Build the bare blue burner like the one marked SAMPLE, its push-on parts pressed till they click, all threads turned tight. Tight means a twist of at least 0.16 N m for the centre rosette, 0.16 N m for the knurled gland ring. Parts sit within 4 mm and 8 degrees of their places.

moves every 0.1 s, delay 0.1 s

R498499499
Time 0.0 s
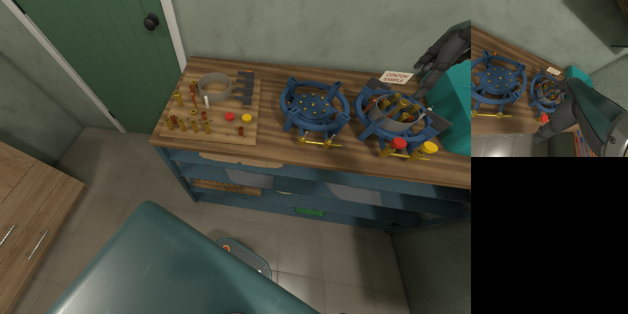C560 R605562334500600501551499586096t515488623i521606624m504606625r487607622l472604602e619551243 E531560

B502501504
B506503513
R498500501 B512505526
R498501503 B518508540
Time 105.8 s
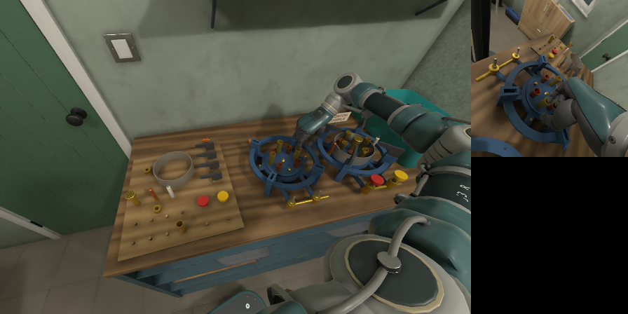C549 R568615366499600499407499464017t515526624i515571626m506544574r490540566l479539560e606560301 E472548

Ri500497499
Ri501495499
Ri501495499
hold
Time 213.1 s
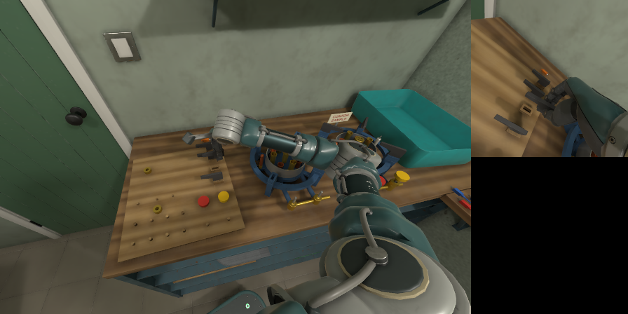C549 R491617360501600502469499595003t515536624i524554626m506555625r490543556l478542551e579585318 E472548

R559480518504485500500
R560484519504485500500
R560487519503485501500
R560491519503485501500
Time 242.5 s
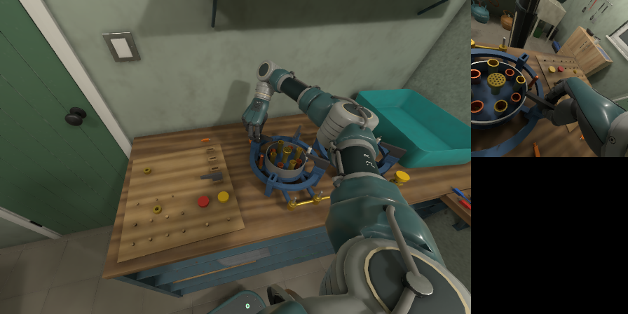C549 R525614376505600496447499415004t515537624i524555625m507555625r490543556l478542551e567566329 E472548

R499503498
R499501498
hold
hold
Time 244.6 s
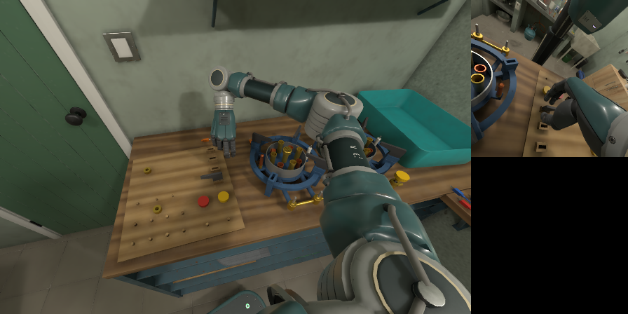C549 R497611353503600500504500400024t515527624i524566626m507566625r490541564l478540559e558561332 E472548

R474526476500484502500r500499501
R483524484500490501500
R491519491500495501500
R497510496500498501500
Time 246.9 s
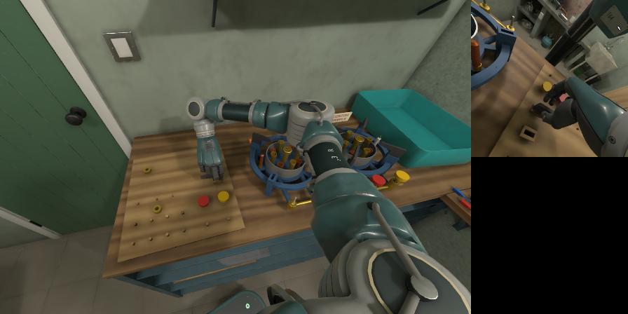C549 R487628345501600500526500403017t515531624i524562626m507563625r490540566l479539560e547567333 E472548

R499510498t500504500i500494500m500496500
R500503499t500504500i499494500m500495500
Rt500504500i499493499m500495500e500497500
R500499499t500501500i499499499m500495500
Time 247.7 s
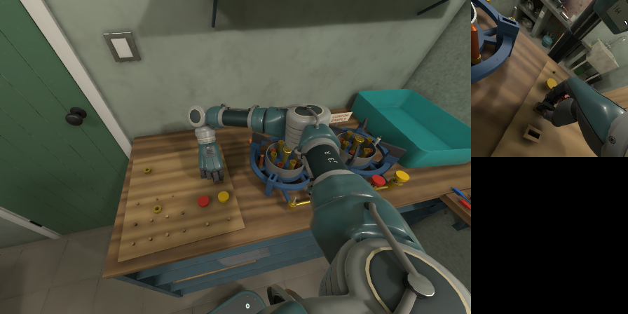C549 R487634345501600500526500403006t515534624i524555626m507555626r490540566l479539560e546569333 E472548

Rt501516494i498491496m499494496
Rt501515495i498490496r500500497
Rr500500497l501501498
R499496499l501501498
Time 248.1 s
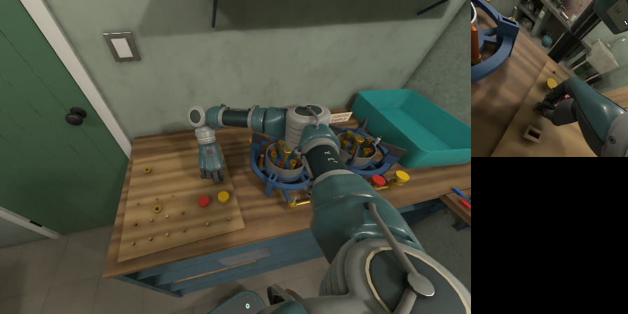C549 R487634345501600500526500403003t515537624i524555626m506555625r490540563l479539557e546569333 E472548

R499493499r500500497l501501498
R500488499r500500497l500500498
R500484499
R500482499r500501498l500500498
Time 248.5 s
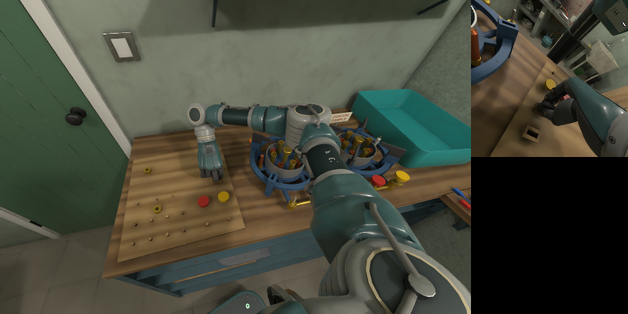C549 R487631345501600500526500403003t515536624i524554626m506555625r491540559l479541554e547568333 E472548

R500481498500502500500
R504478497500507500500
R509476497499513499500t502515495m500493497r499501499l500501499e519489498
R515477496498521499500e528489496
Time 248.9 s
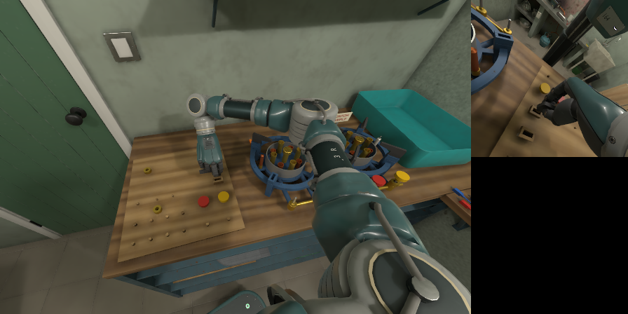C549 R488623345501600500521500402003t514536624i524554626m506556625r491541558l479541552e550565333 E472548

R519480495498528499500
R522483494498532499500r500501499l500501499
R523486494497533499500
R523488494497533499500
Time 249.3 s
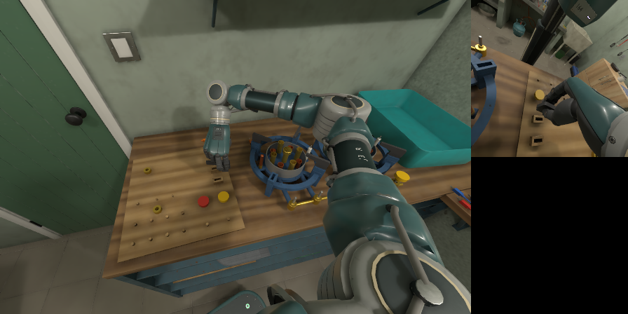C549 R496614343502600497482498402003t514536624i524553626m507556625r490542557l478542552e565562330 E472548

R522490494497533500500e546493478
R523491494497533500500
R523492494498533501500
R523493493498533501500
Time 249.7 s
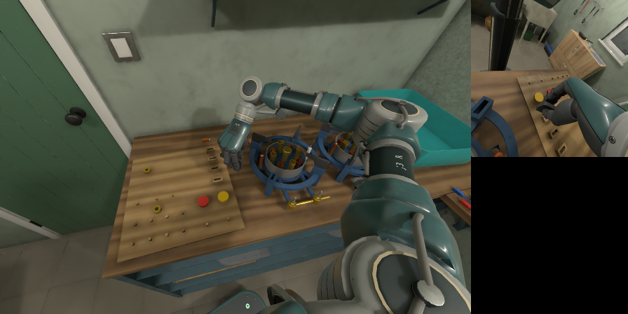C549 R506610341500600492437494423003t514536624i524553626m507556625r490542556l478542551e585559320 E472548

R523494494498533501500
R523495494498533502500t503515495m499492496r500501500
R523495493498533502500
R524496493498533502500
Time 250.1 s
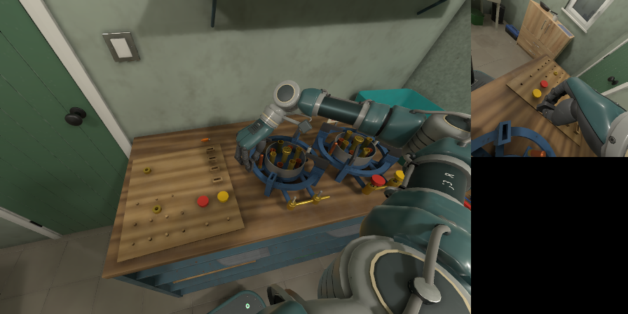C549 R516608339493599491408490463003t514536624i524553626m507556625r490542556l478542551e603557305 E472548

R523497494499533502500
R523498493499533502500
R523498493499532502500
R521500493500530502500e517492454
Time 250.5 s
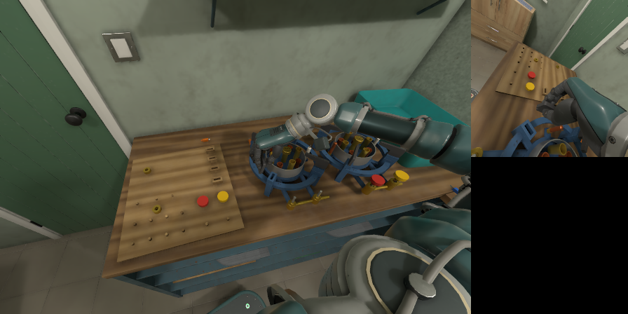C549 R526607337486599494402487513003t515536624i524553626m507556625r490543556l478542551e616554285 E472548

R518502494500527502500e513493459
R514504495500521502500
R509505497500514501500
R504503498500507501500
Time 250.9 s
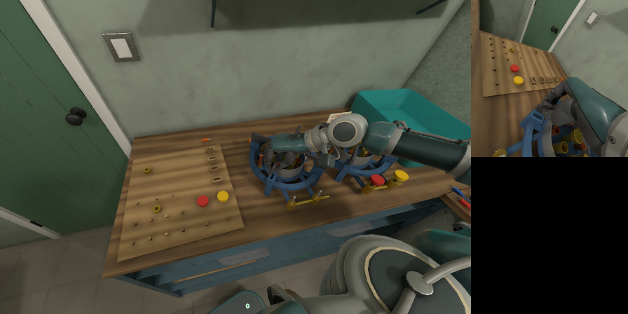C548 R534608335482598501415484550003t515536624i524553626m507555625r490543556l478542551e621550268 E472548

R500501499500502500500
hold
hold
hold
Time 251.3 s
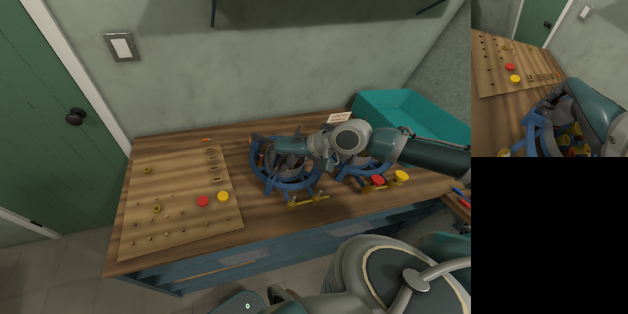C549 R535609335481598502418483555003t515536624i524553626m507555625r490543556l478542551e622549266 E472548

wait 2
Rt504515495
hold
R499500499
hold
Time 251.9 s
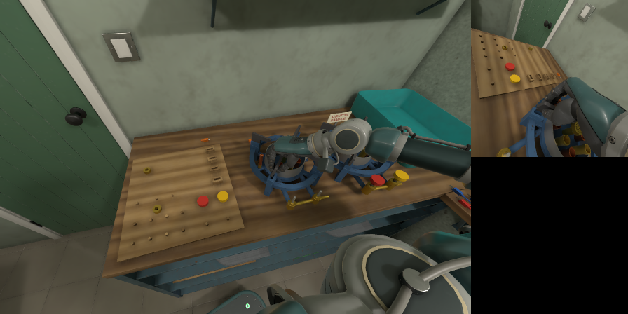C549 R535609335481598502418483555003t515536624i524554626m507555625r490543556l478542551e622549266 E472548

hold
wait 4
R498500499499501500500
R498502500498503500500
R499503500
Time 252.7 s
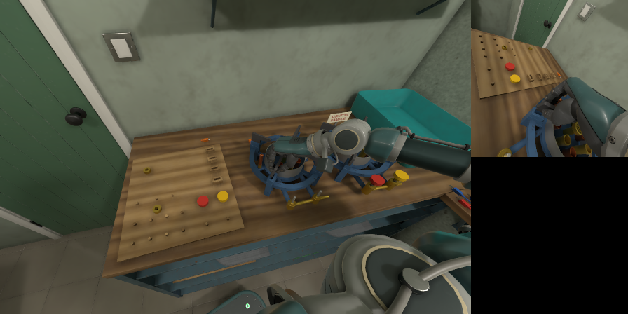C549 R535610335481598501419484556003t515536624i524554626m507555625r490543556l478542551e622549267 E472548

R499503499
R499503499500501500500
R500502499
R501501499
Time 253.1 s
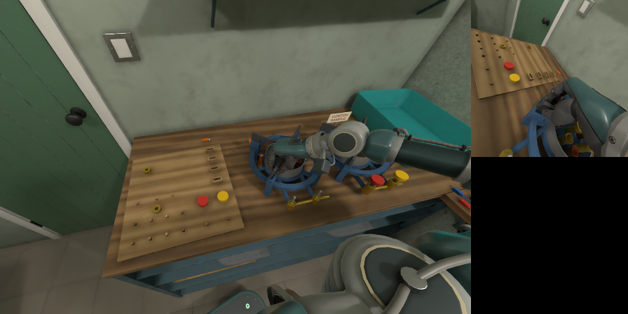C549 R535611335481598500420485558003t515536624i524554626m507555625r490543556l478542551e621549267 E472548

R503501500
R502501500500500499500
R500500499500500497500
R498500499500500494500
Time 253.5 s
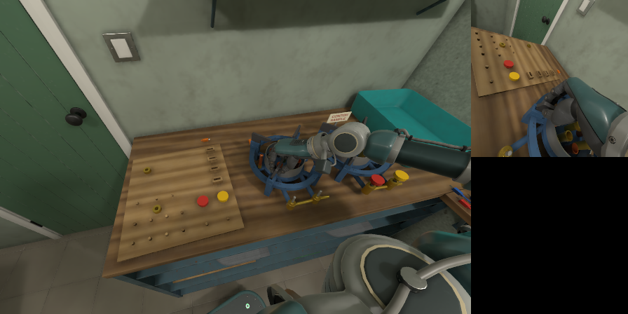C549 R536612335482598500420485558003t515536625i524554626m507555625r490543556l478542551e621549267 E472548

R495501499500500490500
R494503498500500488500
R494503499501501489500
R494503499501501492500
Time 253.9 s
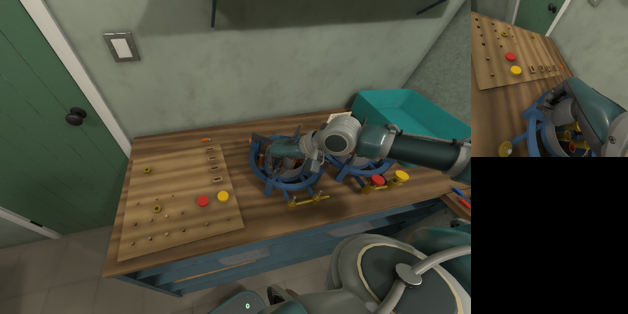C549 R535613335496600500419497559003t515536625i524554626m507555625r490543556l478542551e621549272 E472548

R495504498501500496500
R497504498
R498504498
R499504498
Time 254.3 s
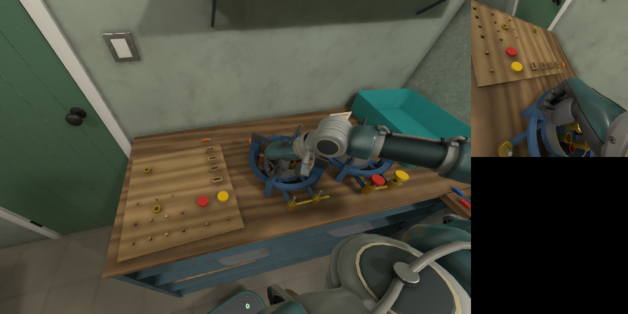C549 R534615335502600501419501559003t515536625i524554626m507555625r490543556l478542551e619549275 E472548

R499502499
hold
hold
Rt502510497i498494498m499495498
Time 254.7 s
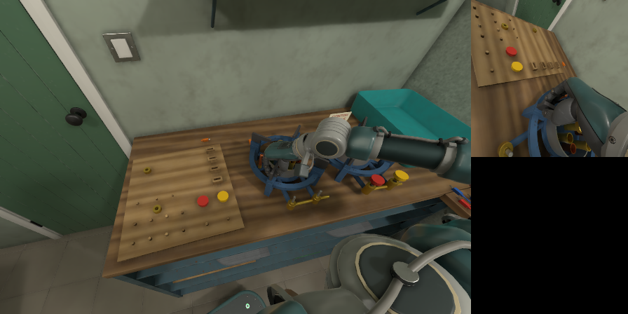C549 R534616335502600502419500559003t515536625i524553626m507555625r490543556l478542551e619549276 E472548

R499500498t500502499i500499499m500499499
R499498498t500499500i500501500m500501500
R499496499t500499500i500501500m500502500
R499491499t500499500i500502500m500502500
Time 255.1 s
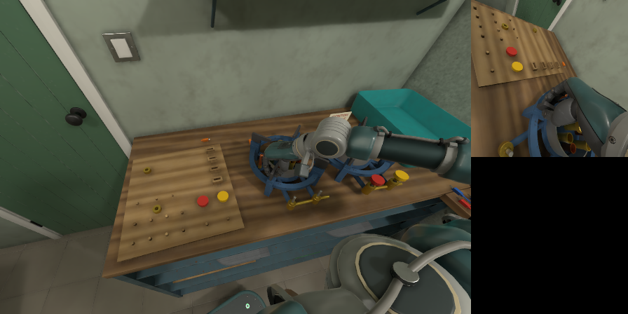C549 R534615335502600501419501559006t515534625i525555626m507556625r490543556l478542551e619549276 E472548

R499487499t500498500i500503500m500503500
R499484499t500493500i500509500m500506500r500499502l500499501
R497482499t500489500i499513500m500511500r500498504l501498505
R488481501t500485499i499516499m500515500r500499503l500499503
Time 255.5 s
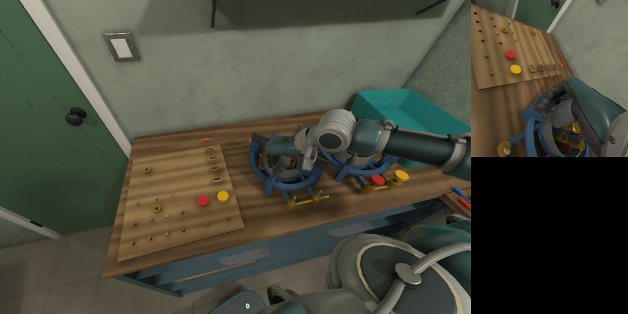C549 R534609335502600502419500559016t515530625i525561626m507561625r490542557l478542552e620549275 E472548

R475482504t500490499i499512499m500512500r500499506l501498505
R459488507t500495500i500507500l500499504
R447494509r500499505
R440499511500501500500r500500502
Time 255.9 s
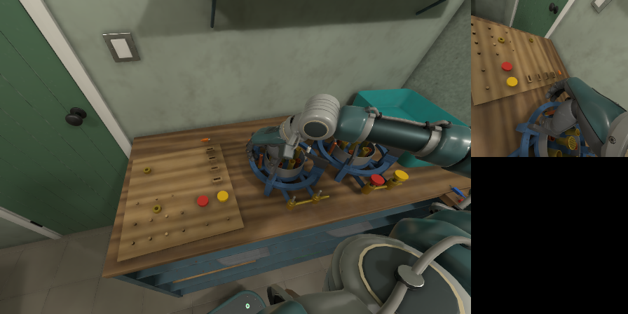C548 R521603338502600502419500559042t515518624i524575625m507575625r490541563l478539558e616552285 E472548

R438503511r500500502l500500501e458516559
R438505510
R439506509
R440509508500500501500l501500501
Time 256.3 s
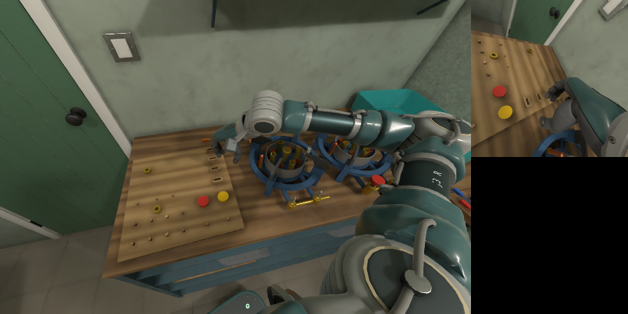C549 R494605343502600501420501560042t515518625i524575626m507575625r490540566l478539559e597560311 E472548

R440510509
R441511509500501500500
R441512509
R441514509e445509518
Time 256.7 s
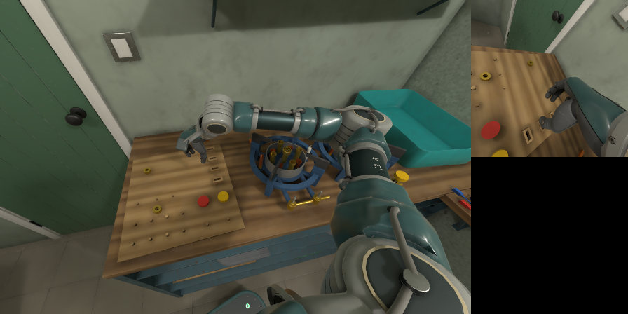C549 R469609347502600500420501560042t515518625i524575626m507575625r490540566l479539560e573566326 E472548

R441516510501500501500
R442516510
R443519509500500501500
R444522509
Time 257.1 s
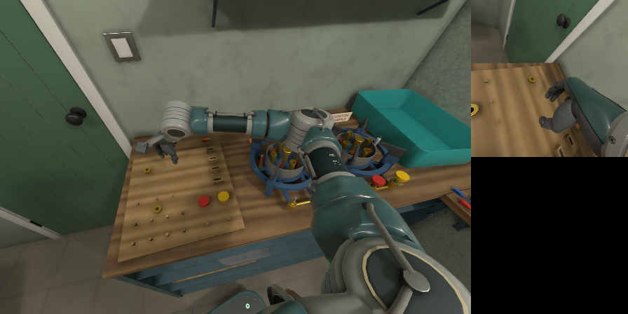C549 R443616352502600501420501561042t515518625i524575626m507575625r490541566l479539560e548571332 E472548

R446524509
R452527508501501501500
R461528507e459510490
R475526505
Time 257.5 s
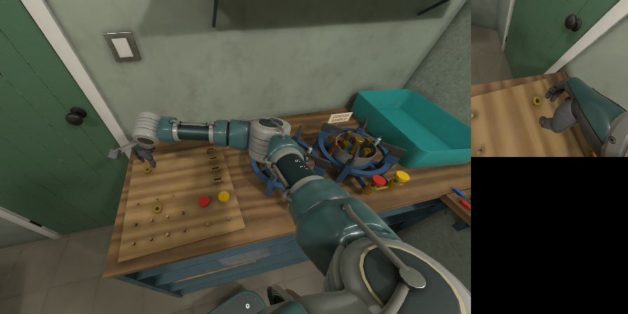C549 R421628355502600500421501561042t515518625i524575626m507575625r490541566l479539560e525576330 E472548

R488521503
R497513501
hold
R500500499
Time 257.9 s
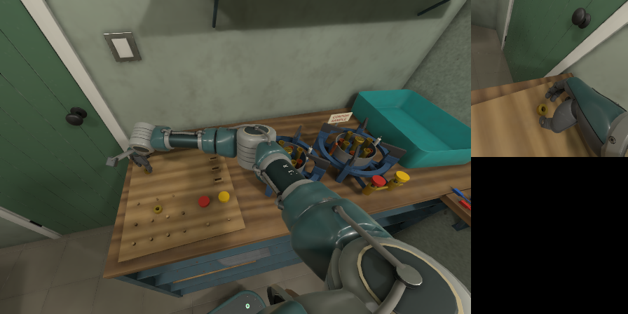C549 R416635357501600501421500561042t515518625i524575626m507575625r490541566l479539560e517580327 E472548

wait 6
R501499498
hold
hold
hold
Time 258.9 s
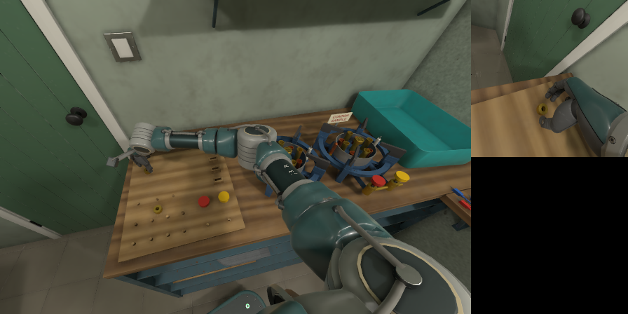C549 R416635357501600501421500561042t515518625i524575626m507575625r490541566l479539560e517580327 E472548

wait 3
R500505499t500506500i500494500m500495500
R500511499
R500512499i500494500m500495500
R499509498t500505500i500494500m500495500
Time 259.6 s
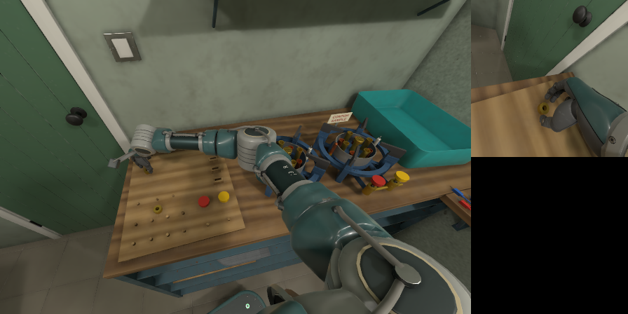C549 R416638357501600501421500561034t515523625i524571626m507571625r490541566l479539560e517581327 E472548

R499505498t500505500i500494500m500495500
Rt500505500i500494500m500495500
Rt500505500i500494500m500495500
Rt500501499i500498499m500495500
